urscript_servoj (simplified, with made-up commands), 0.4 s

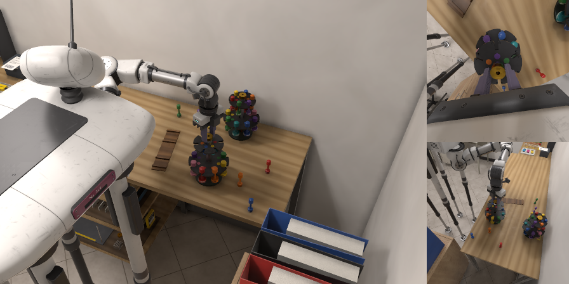R joints -43 107 81 123 -109 -89 -155, 606 -140 220, 1 1 -100, 96 -27 0, 31. Torso joints 688. Base. Camera -402 -706 1256, 65 35 -68, 48 -88 0
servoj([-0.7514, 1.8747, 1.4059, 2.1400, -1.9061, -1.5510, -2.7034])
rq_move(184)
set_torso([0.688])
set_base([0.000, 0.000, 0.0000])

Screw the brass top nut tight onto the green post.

servoj([-0.7501, 1.8676, 1.4166, 2.1440, -1.8943, -1.5446, -2.7050])
rq_move(208)
set_base([0.000, 0.000, -0.0001])
